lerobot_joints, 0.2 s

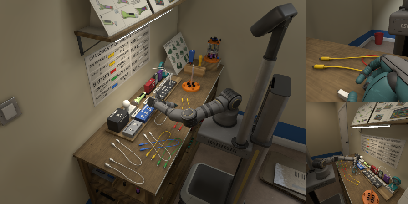R joints -54 106 -86 77 48 94 163, 451 -78 31, 15 -73 -67, -98 -20 0, 8, tips 14 24 90, 15 54 91, 5 36 62. Torso joints 571. Base. Camera -20 1101 1002, 38 -71 -60, -88 -47 0
{"j1.pos": -54.4, "j2.pos": 106.2, "j3.pos": -85.6, "j4.pos": 77.0, "j5.pos": 48.3, "j6.pos": 94.1, "j7.pos": 163.4, "grip.pos": 10, "thumb_x.pos": 14.1, "thumb_y.pos": 24.3, "thumb_z.pos": 90.1, "index_x.pos": 14.6, "index_y.pos": 54.3, "index_z.pos": 91.2, "middle_x.pos": 4.9, "middle_y.pos": 36.4, "middle_z.pos": 62.1, "t1.pos": 570.9, "forward.pos": 0.0, "left.pos": 0.0, "turn_left.pos": 0.0}

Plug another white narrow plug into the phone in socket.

{"j1.pos": -50.5, "j2.pos": 107.0, "j3.pos": -82.4, "j4.pos": 74.1, "j5.pos": 47.9, "j6.pos": 90.8, "j7.pos": 166.0, "grip.pos": 6, "thumb_x.pos": 14.1, "thumb_y.pos": 23.3, "thumb_z.pos": 90.1, "index_x.pos": 14.6, "index_y.pos": 53.3, "index_z.pos": 91.2, "middle_x.pos": 5.9, "middle_y.pos": 36.4, "middle_z.pos": 62.1, "t1.pos": 570.9, "forward.pos": 0.0, "left.pos": 0.1, "turn_left.pos": 0.0}
